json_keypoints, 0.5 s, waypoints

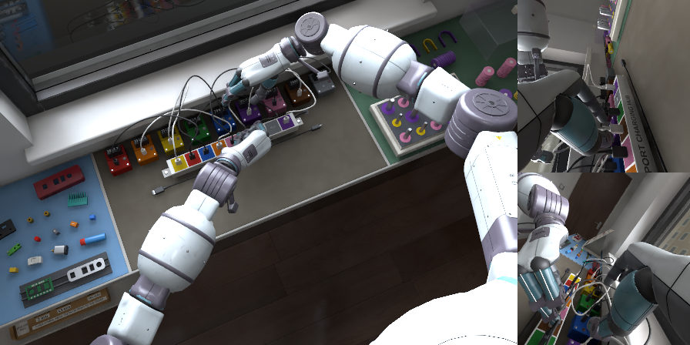R 776 -59 147, 0 47 -88, 1 88 47, 43, tips 24 15 153, 22 103 155, 9 54 90. L 714 -48 72, 74 -11 -66, -5 98 -22, 7, tips 21 -39 153, 23 -79 156, 9 -54 89. Base. Camera 148 151 1299, 34 -14 -93, -39 -92 0
{"right": {"points": [775.7, -115.4, 253.3, 775.4, -86.7, 132.5, 775.9, -30.9, 162.4], "thumb": [23.6, 14.8, 152.7], "index": [21.7, 102.8, 154.7], "middle": [8.9, 54.2, 89.7]}, "left": {"points": [624.6, -35.2, 151.0, 713.0, -34.7, 68.7, 714.4, -61.4, 74.6], "thumb": [21.4, -39.0, 153.0], "index": [23.1, -79.1, 155.7], "middle": [8.9, -54.4, 89.4]}, "base": [0.0, 0.0, 0.000]}

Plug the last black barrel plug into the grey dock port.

{"right": {"points": [775.9, -100.1, 267.6, 775.3, -93.6, 142.8, 776.0, -27.7, 165.7], "thumb": [22.0, 10.0, 153.1], "index": [21.6, 105.9, 154.3], "middle": [8.9, 53.9, 93.5]}, "left": {"points": [574.2, -7.9, 183.3, 662.9, -7.3, 101.3, 664.1, -34.0, 106.9], "thumb": [21.5, -38.0, 153.0], "index": [23.4, -78.5, 155.1], "middle": [8.9, -54.1, 91.8]}, "base": [0.1, 0.3, 0.000]}
